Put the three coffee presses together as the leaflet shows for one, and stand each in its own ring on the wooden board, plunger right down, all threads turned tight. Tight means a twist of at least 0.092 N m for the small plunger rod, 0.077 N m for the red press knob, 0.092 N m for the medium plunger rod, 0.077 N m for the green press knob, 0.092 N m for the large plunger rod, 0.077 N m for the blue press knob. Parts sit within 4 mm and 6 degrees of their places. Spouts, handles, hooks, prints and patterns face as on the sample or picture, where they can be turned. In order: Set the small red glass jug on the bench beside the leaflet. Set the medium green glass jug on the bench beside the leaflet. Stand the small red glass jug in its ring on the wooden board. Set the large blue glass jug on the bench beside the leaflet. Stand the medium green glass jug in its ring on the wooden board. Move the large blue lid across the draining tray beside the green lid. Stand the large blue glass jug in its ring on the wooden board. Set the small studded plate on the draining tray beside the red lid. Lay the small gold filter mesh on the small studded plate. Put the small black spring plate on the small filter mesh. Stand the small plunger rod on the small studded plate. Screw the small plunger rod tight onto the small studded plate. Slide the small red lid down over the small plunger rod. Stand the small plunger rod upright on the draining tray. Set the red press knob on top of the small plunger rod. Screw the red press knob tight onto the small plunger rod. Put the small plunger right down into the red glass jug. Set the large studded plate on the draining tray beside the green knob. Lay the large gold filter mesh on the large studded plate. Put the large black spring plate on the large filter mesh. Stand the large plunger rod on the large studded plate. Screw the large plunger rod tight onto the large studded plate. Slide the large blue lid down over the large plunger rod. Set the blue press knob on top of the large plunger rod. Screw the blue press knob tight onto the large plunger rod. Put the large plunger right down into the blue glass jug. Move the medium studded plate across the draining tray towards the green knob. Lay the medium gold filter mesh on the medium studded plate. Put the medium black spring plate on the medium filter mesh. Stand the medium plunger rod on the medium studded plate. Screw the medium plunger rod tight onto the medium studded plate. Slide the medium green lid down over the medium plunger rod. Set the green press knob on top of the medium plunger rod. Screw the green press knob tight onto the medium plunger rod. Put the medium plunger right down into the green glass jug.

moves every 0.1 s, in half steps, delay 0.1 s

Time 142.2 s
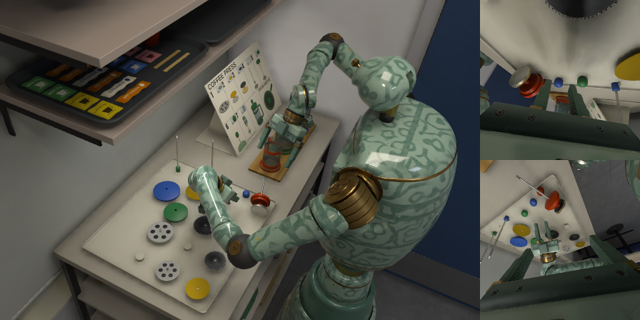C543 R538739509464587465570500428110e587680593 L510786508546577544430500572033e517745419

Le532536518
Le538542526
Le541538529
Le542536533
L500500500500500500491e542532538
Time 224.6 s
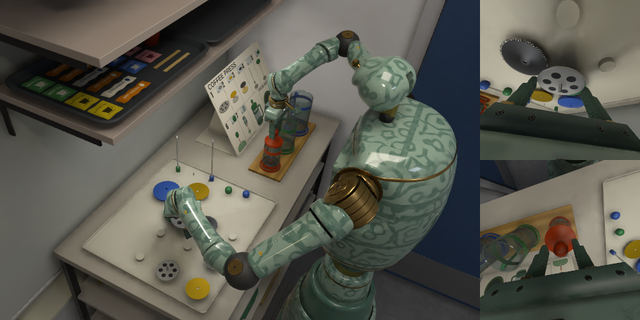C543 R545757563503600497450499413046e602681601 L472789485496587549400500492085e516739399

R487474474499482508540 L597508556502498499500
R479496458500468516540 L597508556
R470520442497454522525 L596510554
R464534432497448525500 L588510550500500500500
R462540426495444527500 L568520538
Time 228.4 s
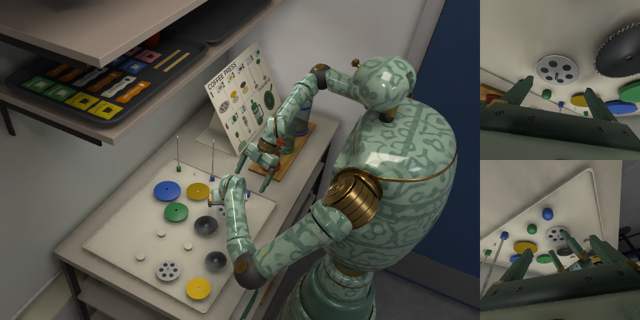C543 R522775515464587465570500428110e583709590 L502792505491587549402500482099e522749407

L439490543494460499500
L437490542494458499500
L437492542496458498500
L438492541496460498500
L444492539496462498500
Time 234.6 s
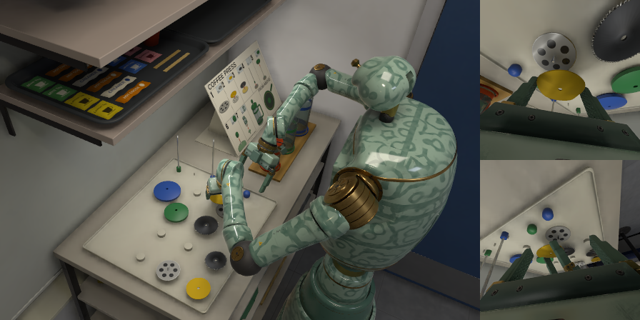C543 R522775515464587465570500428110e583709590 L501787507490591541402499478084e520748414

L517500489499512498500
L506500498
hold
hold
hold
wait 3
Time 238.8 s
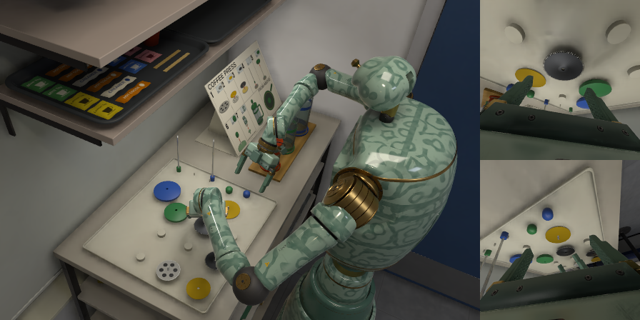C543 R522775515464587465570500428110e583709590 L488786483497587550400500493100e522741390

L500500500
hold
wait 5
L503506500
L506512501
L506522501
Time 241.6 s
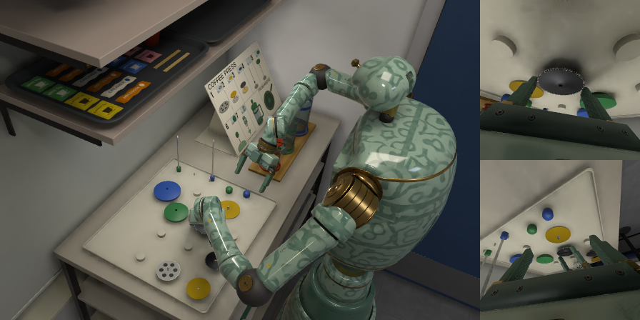C543 R522775515464587465570500428110e583709590 L489795483496587550400500493086e524745392

L515456516
L532460538500498500500
L550472560502496499500
L561480574
L564486575500498500500
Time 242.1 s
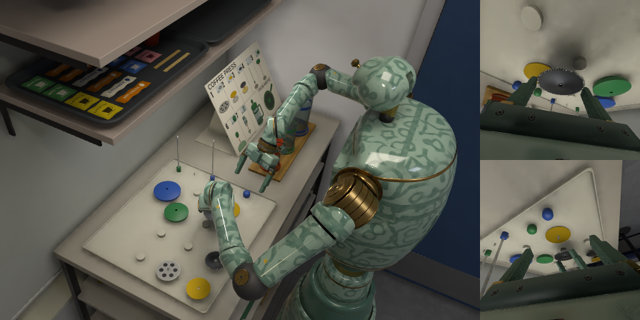C543 R522775515464587465570500428110e583709590 L496786493496587550400500491086e522744395

L549490558500498500500
L532494538500498500500
L516496518
L507498505
hold
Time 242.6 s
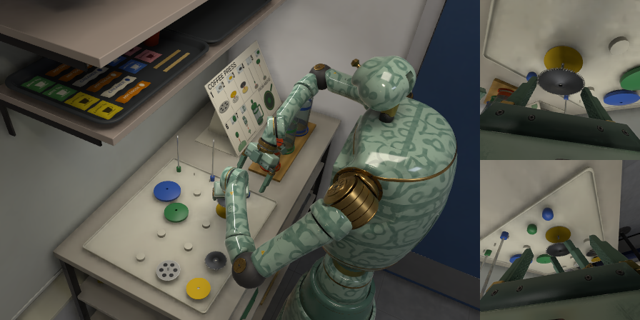C543 R522775515464587465570500428110e583709590 L506784504495587550401500490086e521747406

hold
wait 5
L500502500
L500508500
L503518500
L503526500
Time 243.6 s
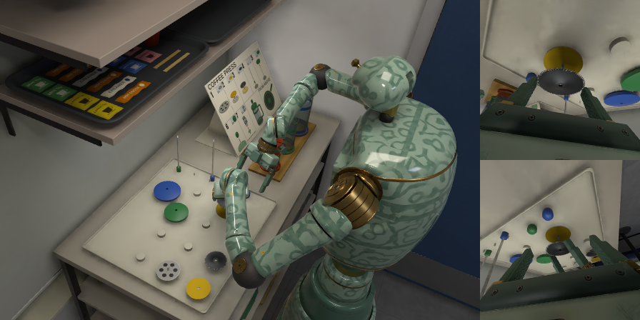C543 R522775515464587465570500428110e583709590 L506785504495587550401500490086e521748406

L500528500
L500528500
L500524500e516514500
L502522499
L503520500
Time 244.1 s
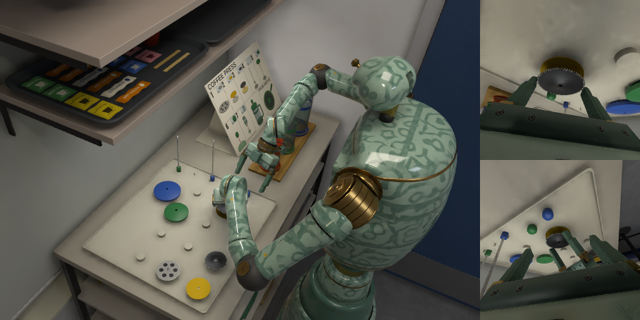C543 R522775516464587465570500428110e583709590 L506793504495587550401500490086e524751406

L500518500
L500514500
L500508500
hold
hold
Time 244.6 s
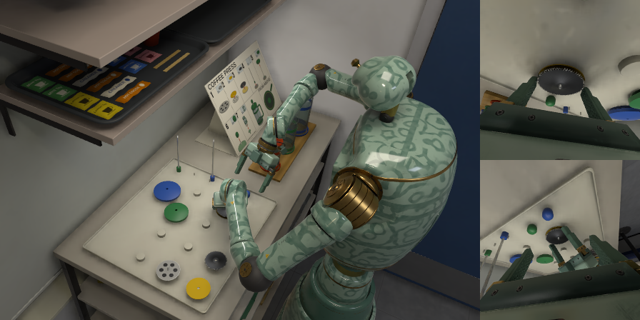C543 R522775515464587465570500428110e583709590 L506797504495587550401500490086e526752406

hold
L502498499500500500510
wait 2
L500500500
L500496500
L500486497
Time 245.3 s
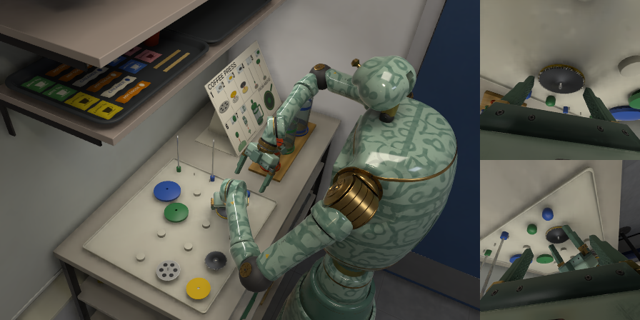C543 R522775515464587465570500428110e583709590 L506797504495587550401500490096e526752406

L499476498501500502500
L495466504504502502500
L485466522507506499500
L471472548513510500500
L460480569517514499460
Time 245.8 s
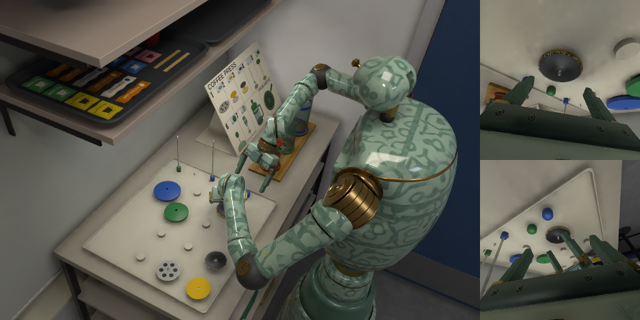C543 R522775515464587465570500428110e583709590 L503790507496585553400500493096e524750407

L455486579520516500460
L453486583521516501460
L456488580521516501472
L462488568518514501500
L471492548513508500500
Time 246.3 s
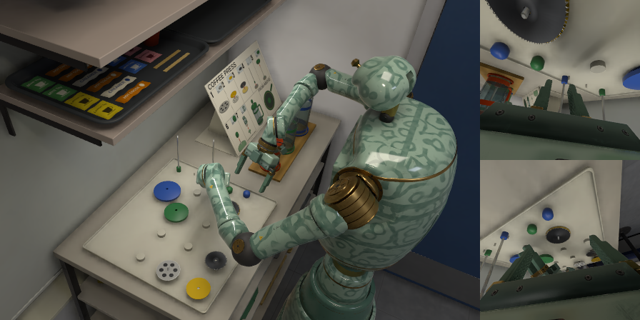C543 R522775515464587465570500428110e583709590 L492786528505574567400501507031e520749423

L484496528508504501500
L496498511
hold
hold
hold
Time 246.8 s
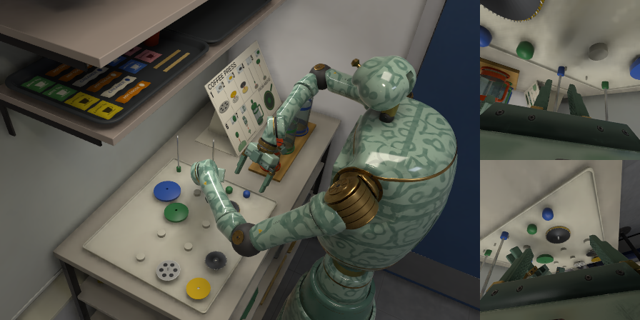C543 R522775515464587465570500428110e583709590 L489785533507571570401500510031e520747430

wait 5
L499500506
L501502514
L504502525
L505502529
L504502530
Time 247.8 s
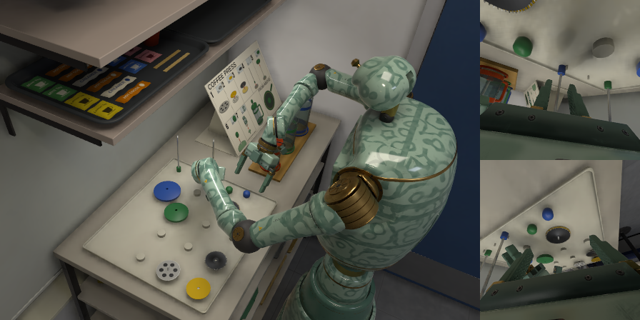C543 R522775516464587465570500428110e583709590 L489786536507571571401500510031e520747433

L505504529
L503502523
L501500514
L501500507
L501500502
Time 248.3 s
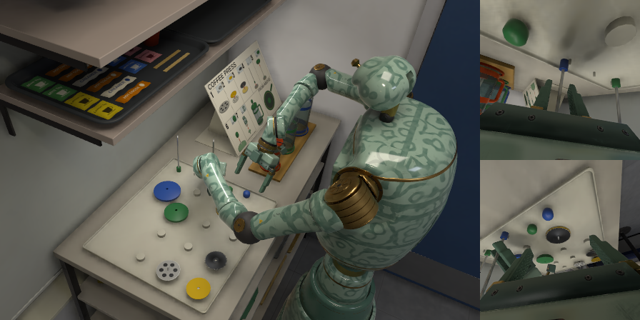C543 R522775516464587465570500428110e583709590 L490787542507571570401500510031e521746440

hold
L502500499500500500469
hold
hold
hold
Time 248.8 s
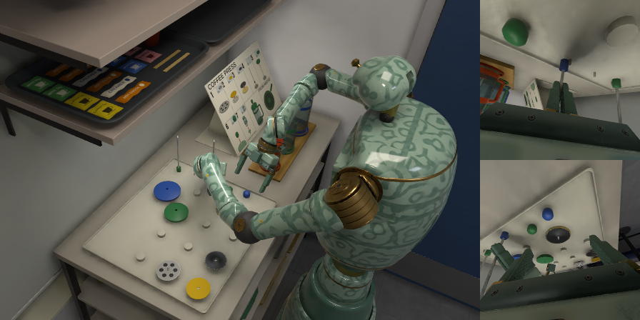C543 R522775515464587465570500428110e583709590 L490787543507571571401500510004e521746440

hold
hold
L500494500
L500486500
L500474500
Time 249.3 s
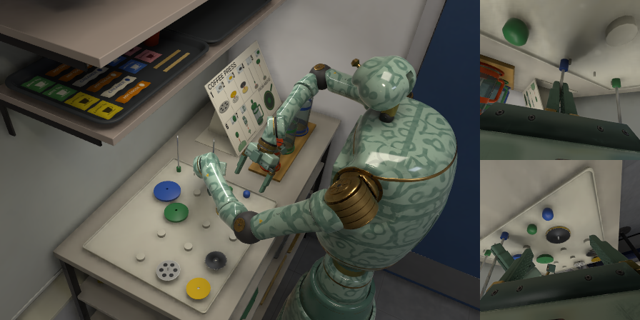C543 R522775516464587465570500428110e583709590 L490786543507571570401500510004e521746440

L502468499
L502464499
L503464495
L510468480500498500500
L519478462500494500500
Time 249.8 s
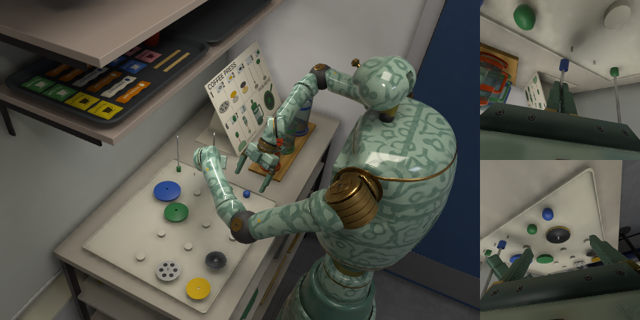C543 R522775516464587465570500428110e583709590 L490778542507571570400500510005e519744438

L530492438500490500500
L537500418500488500500
L542506408502486499500
L542506408502486499500
L542508411500486500500e533518406
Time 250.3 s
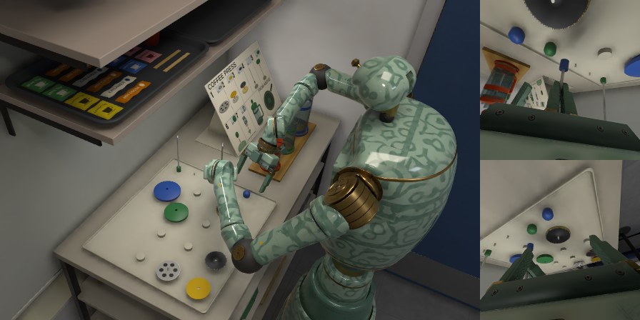C543 R522775515464587465570500428110e583709590 L499777523499570571400500499005e520749418

L538506416499486498500e534512414
L529504437499490498500
L518502458500494500500
L508502481
L503502495
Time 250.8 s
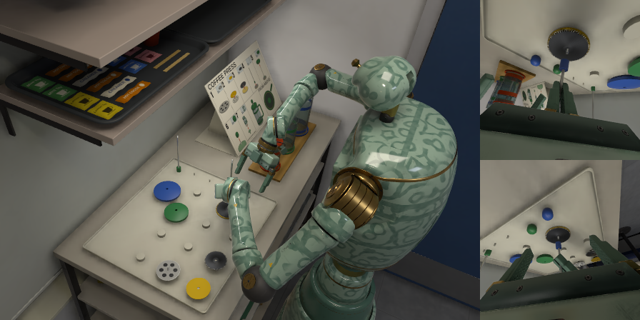C543 R522775515464587465570500428110e583709590 L506778506493571570401500490005e528751398

hold
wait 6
L499500498
L499502498
L499506498
L499510498
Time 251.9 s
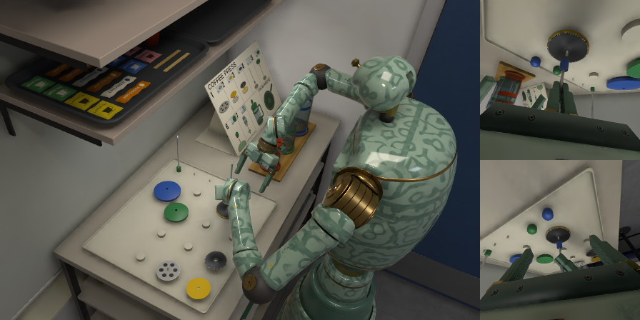C543 R522775515464587465570500428110e583709590 L506779506493571570401500490005e528751397

L499512498
L499514498
L500516500
L502514499
L502510499
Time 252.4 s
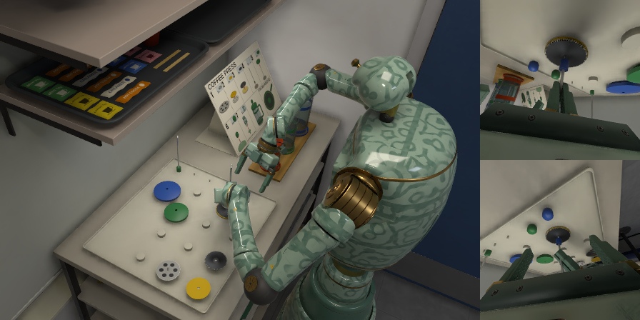C543 R522775515464587465570500428110e583709590 L506783506493571570401500490005e529752397

L500506500
hold
hold
R499488498503496498460 L500502500500500500516
R496474495509490495460 L500502500500500500540
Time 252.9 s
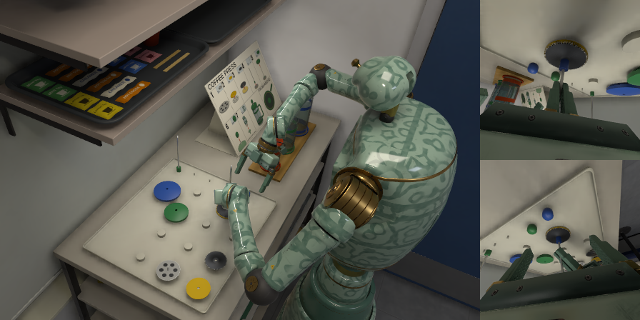C543 R522775515464587465570500429110e583709590 L506784505493571570401500490005e530752397

R491452492518482491460 L500506500500500500540
R487434490523476487460 L502510499500500500540
R483424485526472485462 L500522497501500502540
R478424482528470483500 L502532496501500502515
R469428476529468482500 L502538496
